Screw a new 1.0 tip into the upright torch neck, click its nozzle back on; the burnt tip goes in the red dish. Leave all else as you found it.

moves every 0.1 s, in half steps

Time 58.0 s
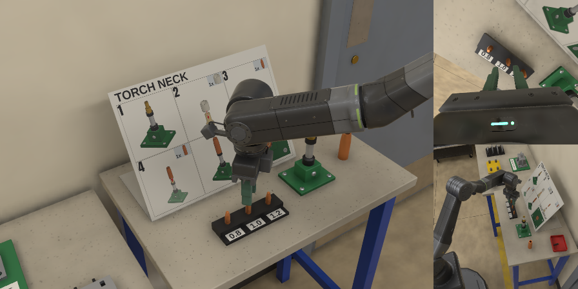C536 R513671433500600500528500596030e588573395

hold
hold
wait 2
R504496500
hold
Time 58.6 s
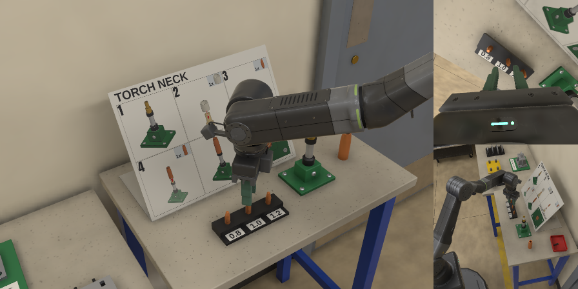C536 R513671433500600500527500596030e588573395

R503498502
hold
hold
hold
R504504500
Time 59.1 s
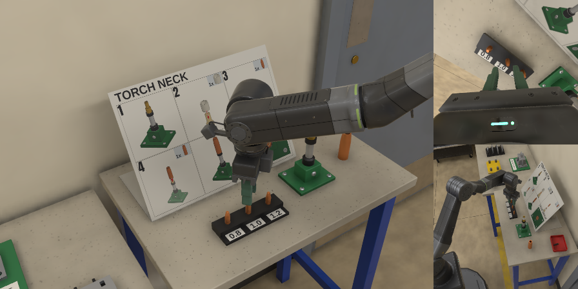C536 R513671433500600500527500596030e588573395

R505512503500500500497
R504524505
R503532506
R504536505
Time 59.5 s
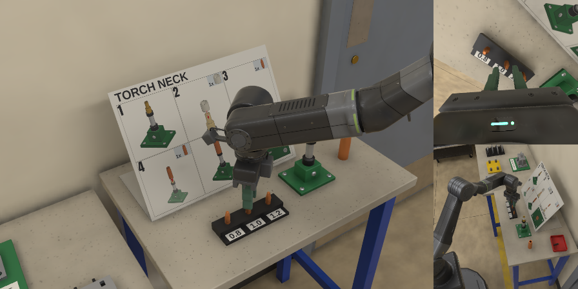C536 R513676434500600500527500596027e587575396

R503532502500500500496
R504524500
R503516499
hold
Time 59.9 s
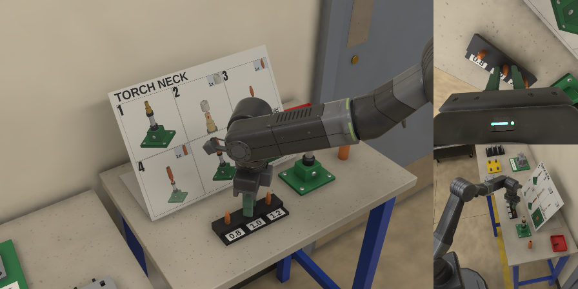C536 R513682435500600500527500596023e585578397

hold
R503498499499500502477
hold
hold
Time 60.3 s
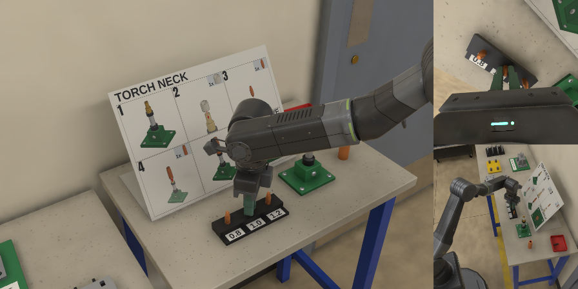C536 R513683434500600499527501596010e585578397

hold
hold
hold
R502492501
R502484501
